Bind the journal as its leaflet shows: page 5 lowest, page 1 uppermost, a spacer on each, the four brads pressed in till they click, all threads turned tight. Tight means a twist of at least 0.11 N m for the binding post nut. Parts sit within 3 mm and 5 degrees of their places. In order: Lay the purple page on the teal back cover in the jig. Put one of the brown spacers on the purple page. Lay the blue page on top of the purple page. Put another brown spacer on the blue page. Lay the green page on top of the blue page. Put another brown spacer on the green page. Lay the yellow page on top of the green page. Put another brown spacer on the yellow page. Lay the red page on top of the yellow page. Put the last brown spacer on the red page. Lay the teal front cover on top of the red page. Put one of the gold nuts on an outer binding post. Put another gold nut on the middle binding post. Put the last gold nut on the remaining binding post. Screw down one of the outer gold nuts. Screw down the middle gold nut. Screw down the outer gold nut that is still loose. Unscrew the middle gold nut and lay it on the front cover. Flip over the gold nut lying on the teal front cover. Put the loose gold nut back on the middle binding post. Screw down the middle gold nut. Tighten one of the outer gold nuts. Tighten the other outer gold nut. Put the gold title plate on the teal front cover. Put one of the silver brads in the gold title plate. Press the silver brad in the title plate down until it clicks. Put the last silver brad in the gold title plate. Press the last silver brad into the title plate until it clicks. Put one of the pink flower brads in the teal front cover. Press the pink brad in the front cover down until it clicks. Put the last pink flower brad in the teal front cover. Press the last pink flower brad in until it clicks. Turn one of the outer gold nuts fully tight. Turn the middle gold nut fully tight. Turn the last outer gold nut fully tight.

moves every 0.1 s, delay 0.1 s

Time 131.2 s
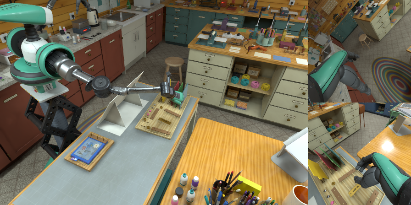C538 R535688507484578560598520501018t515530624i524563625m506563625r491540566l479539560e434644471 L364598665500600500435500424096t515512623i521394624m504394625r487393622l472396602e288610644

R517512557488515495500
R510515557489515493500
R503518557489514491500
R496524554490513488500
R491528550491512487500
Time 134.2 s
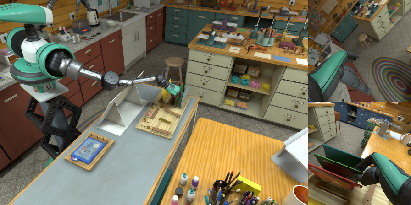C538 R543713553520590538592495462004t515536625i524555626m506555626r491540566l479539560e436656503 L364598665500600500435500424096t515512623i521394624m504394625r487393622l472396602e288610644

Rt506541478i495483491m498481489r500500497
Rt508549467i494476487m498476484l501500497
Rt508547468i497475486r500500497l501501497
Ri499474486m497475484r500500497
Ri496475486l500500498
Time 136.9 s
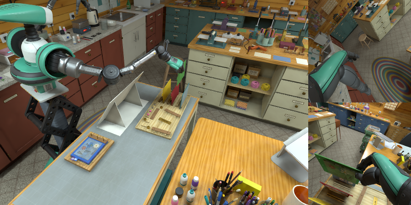C538 R543663553520590537592495462000t516539623i522555625m506554625r490543556l478542551e441642496 L364598665500600500435500424096t515512623i521394624m504394625r487393622l472396602e288610644

hold
B494499497
B485497493
B472494487
B461491482
B451489476
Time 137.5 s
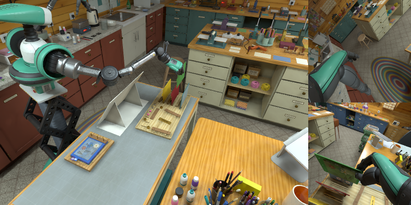C538 R541664546521591536592495460000t516539623i522555625m506554625r490543556l478542551e438642490 L365599662499600499433499425096t515512623i521394624m504394625r487393622l472396602e287610640

B443488472
B436488469
B431487468
B430486467
B431486467
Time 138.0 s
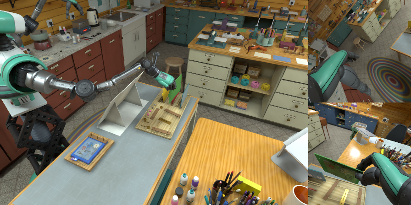C538 R523661495525590536587495452000t516539623i522555625m506554625r490543556l478542551e419641457 L358596626500600501426501432096t515512623i521394624m504394625r487393622l472396602e285610617

R506503506 B434487468
Rt504545470 B437488469
B441489471
B448490475
B458491480
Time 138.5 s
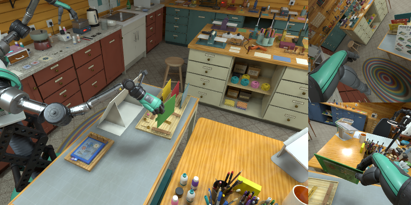C538 R504663446529590532582495442000t515539623i522554625m506554625r490543556l478542551e393641416 L354597595500600501420500441096t515512623i521394624m504394625r487393622l472396602e275611593

B470493486
B482495491
hold
hold
hold
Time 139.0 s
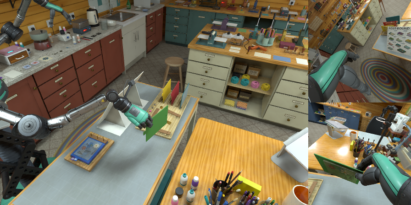C538 R493663425530590531579495439000t515539623i522554625m506554625r490543556l478542551e381641401 L351597580499600501417500444096t515512623i521394624m504394625r487393622l472396602e271611583

hold
hold
hold
hold
hold
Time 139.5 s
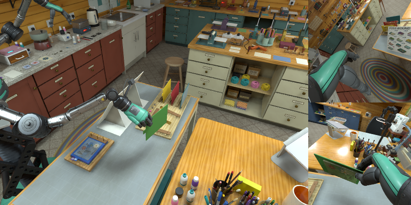C538 R493663426530590531579495439000t515539623i522554625m506554625r490543556l478542551e381641401 L351597582500600500417500444096t515512623i521394624m504394625r487393622l472396602e270611583

hold
Rt504545470i496477487m498474482
R500500502 L500502502
R494504501503500505500
R486510502506499511500
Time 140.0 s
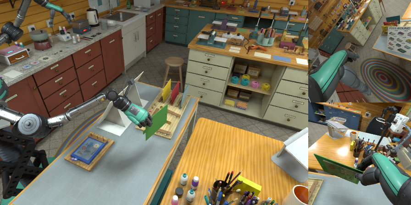C538 R493663426530590531579495439000t515539623i523554625m506554625r490543556l478542551e381641401 L351597582500600500417500444096t515512623i521394624m504394625r487393622l472396602e270611583

R479516503509499516500
R476518503510498517500
R474519502510498517500
R473520501510498517500
R471520499511498517500
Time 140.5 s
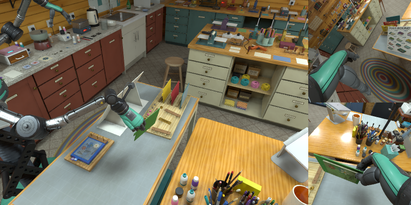C538 R482669427507590543578522441000t515539623i523554625m506554625r490543556l478542551e380642398 L350598582500600500417500444096t515512623i521394624m504394625r487393622l472396602e270611583

R469521498512498517500
R467522497511498516500
R466523497511498516500
R464524496512498516500
R462525495512498516500
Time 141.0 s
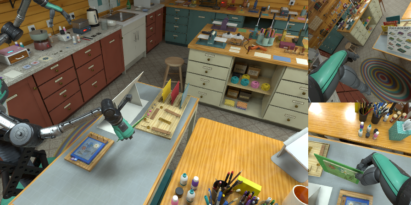C538 R466679425482579559569553451000t515539623i523554625m506554625r490543556l478542551e376646391 L350597582500600500417500444096t515512623i521394624m504394625r487393622l472396602e270611583

R460526494512497516500t503544470i495478488
R459526494512497516500e481504475
R457527493511497517500
R456528492511497517500i494481490m498474481
R454530492511497516500 L501502503
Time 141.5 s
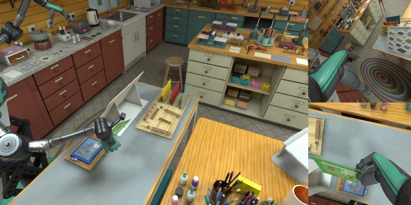C538 R445691422460557571552578466000t513539623i525553624m506554625r490543556l478542551e367650380 L350597582500600500417500444096t515512623i521394624m504394625r487393622l472396602e270611583

R454530492511497516500
R453530492510497516500t505545470i493483491
R452531492510497516500
R452531493509497516500t506545470i493484492m498473481
R452531493509497517500i492486493
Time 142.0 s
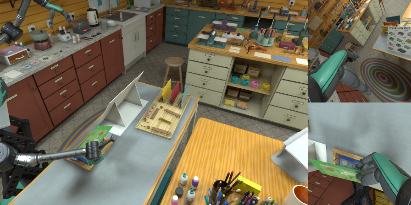C538 R421704417444530577529594484000t513539623i528552624m506555625r490543556l478542551e357654371 L350597582500600500417500444096t515512623i521394624m504394625r487393622l472396602e270611583

R453531493508498517500i493484492
R453532494507498516500t508544471i495478489
R466524496505498511500i497475486
R483511499
Ri495478489
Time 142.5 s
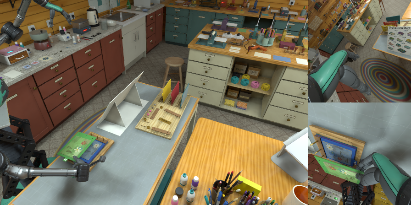C538 R399718412437504577503600497000t513539623i524554625m506554625r490543556l478542551e348661369 L350597582500600500417500444096t515512623i521394624m504394625r487393622l472396602e270611583

hold
hold
R500501502500500501500
Ri495477488
R507501508499501501500
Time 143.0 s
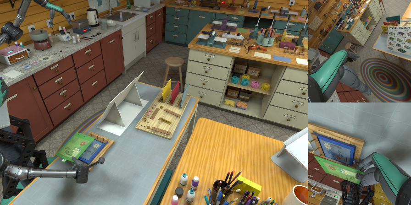C538 R398718412437504577503600498000t513539623i523554625m506554625r490543556l478542551e348661369 L350598582500600500417500444096t515512623i521394624m504394625r487393622l472396602e270611583

R517502516498502501500
R526503523498503501500i494479488
R528504525498503502500
R522505520498502501500
R512507513498502501500i494481490
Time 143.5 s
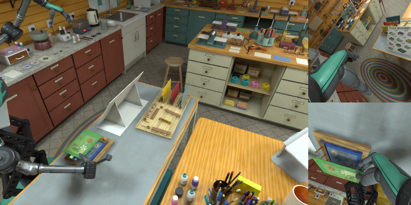C538 R407719419439504579500600495000t513539623i525553624m506554625r490543556l478542551e355664378 L350597582500600500417500444096t515512623i521394624m504394625r487393622l472396602e270611583

R504506507
hold
Rt508545471i494479489
hold
hold
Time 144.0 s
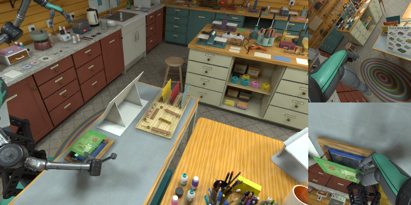C538 R410721423440505580499600494000t513539623i524554625m506554625r490543556l478542551e358666382 L350597582500600500417500444096t515512623i521394624m504394625r487393622l472396602e270611583

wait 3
R499500502
hold
hold
R498500501499498502500
R498499500498497504500
R499499500499498504500
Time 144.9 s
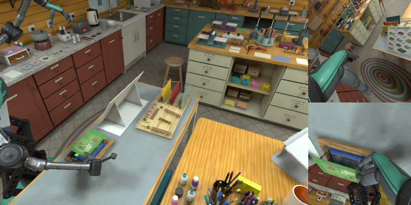C538 R410721422440505580499600493000t514539623i525553625m506554625r490543556l478542551e359666382 L350597582500600500417500444096t515512623i521394624m504394625r487393622l472396602e270611583

Rt509545470i493479489m498473481
hold
hold
R498503504i494478488
R497506505500500499500
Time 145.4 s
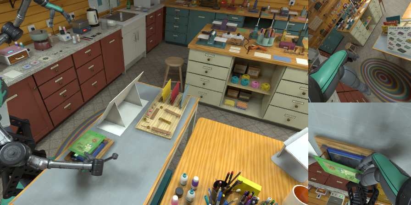C538 R410721422438503578495600492000t514539623i524554625m506554624r490543556l478542551e360666384 L350597582500600500417500444096t515512623i521394624m504394625r487393622l472396602e270611583

R498507505
R499505504
R500504503
R499504503
R499504502499500501500
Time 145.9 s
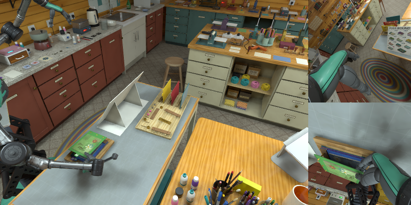C538 R410724423438504578496600493000t514539623i523554625m506554624r490543556l478542551e360667385 L350597582500600500417500444096t515512623i521394624m504394625r487393622l472396602e270611583

R498503502498500501500
R498501501498500501500
hold
hold
R499501502499500500500
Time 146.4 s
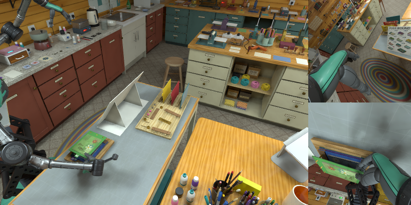C538 R410725423438504578495599491000t514539623i523554625m506554625r490543556l478542551e361667386 L350597582500600500417500444096t515512623i521394624m504394625r487393622l472396602e270611583

hold
R499500502496500502500
R500500504490500505500
R501500504489500505500t504526489i497488495m499485492
R500499504493500503500t501500500i500501500m500499500
R499498503t501499500m501500499
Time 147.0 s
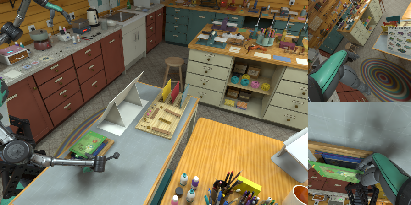C538 R410725424438510578491598480001t512538624i523553625m504555625r490543556l478542551e362666387 L350597582500600500417500444096t515512623i521394624m504394625r487393622l472396602e270611583

R499498502t502499500i501502500m501500499
R499498502t502499500i500502500m500501499
R499498502t501498500i500503500m500501500
R499498502t502494500i500506501m500505500r500500503l501498502
R499497502t501495500m501506500r500499503l500499503
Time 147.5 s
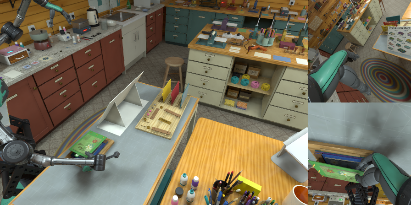C538 R410724424438510578490597479008t513535624i523557625m506558625r490543556l478542551e362666386 L350597582500600500417500444096t515512623i521394624m504394625r487393622l472396602e270611583

Rt501497500m501506499r500498507l501498506
Ri500502500m501503500r500499504l500499504
R500500501497499498500m500501500
R501501501492498494500m500498501r500500502l500500502
R502501500487497491500
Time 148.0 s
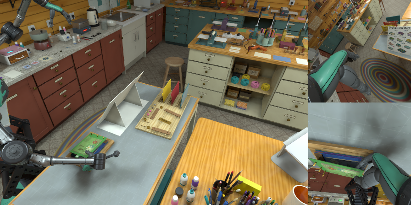C538 R410723424437513577492597477018t515531624i524562625m507565625r490541562l478540557e362665386 L350597582500600500417500444096t515512623i521394624m504394625r487393622l472396602e270611583

R501501500486496490500r500500502
R501500500486496489500m499498499r500500502l501500501
R501501501486496489500
R502501501488497492500l501500501e498487488
Rr500499501
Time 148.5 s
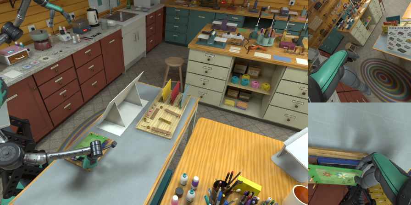C538 R411724423438539568510590457017t515531624i524562625m506563625r490541565l479539559e359661378 L350597582500600500417500444096t515512623i521394624m504394625r487393622l472396602e270611583

R501501501498500499500
hold
hold
hold
hold
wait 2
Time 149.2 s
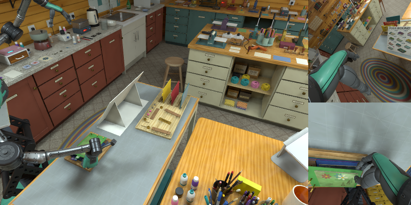C538 R411725423439545565514587452017t515531624i524562625m506563625r490540566l479539559e359659377 L350597582500600500417500444096t515512623i521394624m504394625r487393622l472396602e270611583

hold
R505500495t500497500i500503500m500503500
R510498489
R514493484
R514487483
R515477483
R513470485
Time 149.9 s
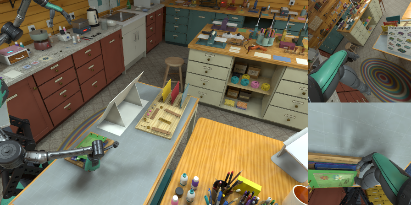C538 R416722417439545565514587452023t515528624i524565625m506566625r490540566l479539559e361658378 L350597582500600500417500444096t515512623i521394624m504394625r487393622l472396602e270611583

R508478491
R503491497
hold
hold
hold
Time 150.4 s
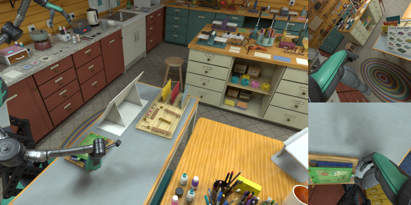C538 R420713412439545565514587452023t515528624i524565625m506566625r490540566l479539559e363654378 L350597582500600500417500444096t515512623i521394624m504394625r487393622l472396602e270611583

hold
hold
B502500501
B507500503
B512501506
B518502508
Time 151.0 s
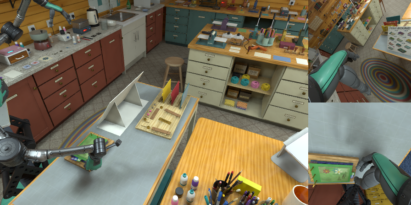C538 R420713413438545565514587453023t515528624i524565625m506566625r490540566l479539559e364654379 L350597582500600500417500444096t515512623i521394624m504394625r487393622l472396602e271611584

B522502510
B527502512
B531503514
B535503515
B538504517
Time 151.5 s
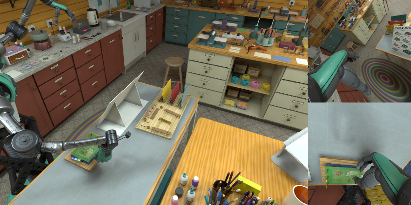C538 R430714424436545563515587453023t515528624i524565625m506566625r490540566l479539559e376654390 L355597591500600500419500442096t515512623i521394624m504394625r487393622l472396602e275611591

B541504519
B544504520
B546504520
B547505521
B548505522
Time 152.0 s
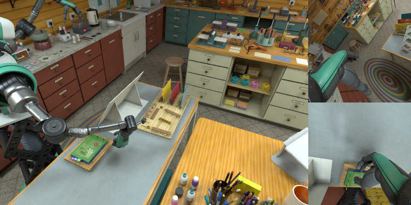C538 R450714449432545558519587454023t515528624i524565625m506566625r490540566l479539559e397654410 L363597611500600500423500436096t515512623i521394624m504394625r487393622l472396602e283611604

B548504522
B547504521
B546505521
B545507522
B543507521
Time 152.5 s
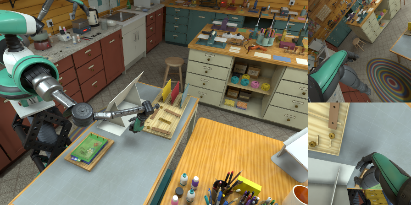C538 R468713477428545553522587455023t515528624i524565625m506566625r490540566l479539559e419655434 L370597632500600500428500431096t515512623i521394624m504394625r487393622l472396602e292611619

B540506519
B537504515
B534502512
B530501510
B523501510
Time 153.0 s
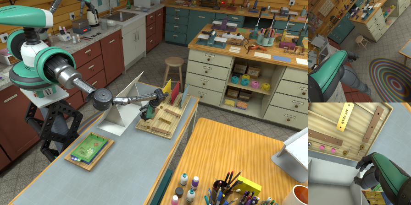C538 R483715504424545548524587456023t515528624i524565625m506566625r490540566l479539559e435655457 L377599654499600499433499426096t515512623i521394624m504394625r487393622l472396602e298610633

B516501509
B511500507
B508500504
hold
hold
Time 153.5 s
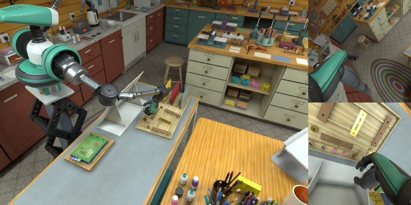C538 R487713514424545546526587458023t515528624i524565625m506566625r490540566l479539559e442654466 L375598659500600500435500424096t515512623i521394624m504394625r487393622l472396602e300610639

hold
hold
hold
hold
hold
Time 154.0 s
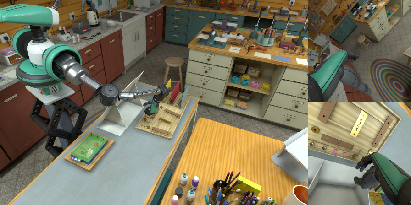C538 R487713514424545546526587458023t515528624i524565625m506566625r490540566l479539559e442654466 L375597659500600500435500424096t515512623i521394624m504394625r487393622l472396602e300610639

hold
hold
R500501499501499499500t500499501i500501500m500501500
R506502496503494496500t500493501i500507500m500507500
R512503493505488492500t501492500i500509500m500508500
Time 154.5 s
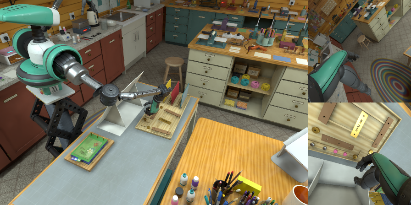C538 R488714514424545546526587458023t514528624i524565625m506566625r490540566l479539559e442654466 L376598659500600500435500424096t515512623i521394624m504394625r487393622l472396602e300610639

R515504491507485489500i500507500
R515505491507484488500
R515505490507484489500t500499500
R515505491507484489500
R514505491507484489500
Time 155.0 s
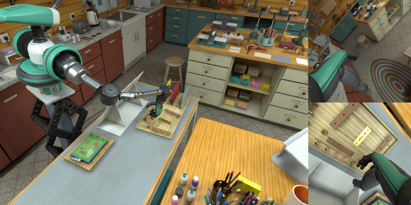C538 R494715509422554533549584477039t515520624i524574626m506574625r490540566l479539559e443653466 L376598659500600500435500424096t515512623i521394624m504394625r487393622l472396602e300610639

R514505492507484489500
R514505492506484489500
R514505492506484489500
R514505491507484489500
R513505491507484489500
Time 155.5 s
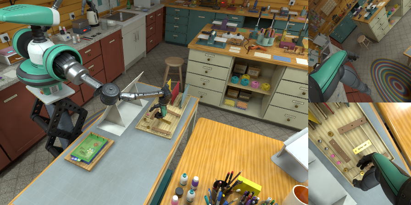C538 R502718505426565518566575503040t515520624i524574626m506574625r490540566l479539559e443653466 L376598659500600500435500424096t515512623i521394624m504394625r487393622l472396602e300610639

R512505492507484489500
R511505492506484489500
R511505492506485489500
R510505491506485488500
R509506491506484488500
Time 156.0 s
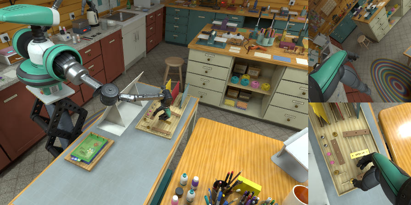C538 R508720500436577508575559531040t515520624i524574626m506574625r490540566l479539559e442653465 L376598659500600500435500424096t515512623i521394624m504394625r487393622l472396602e300610639

R508506491506484488500
R507505492506484489500
R506505492505484488500
R506505492505484488500
R504506491505484487500
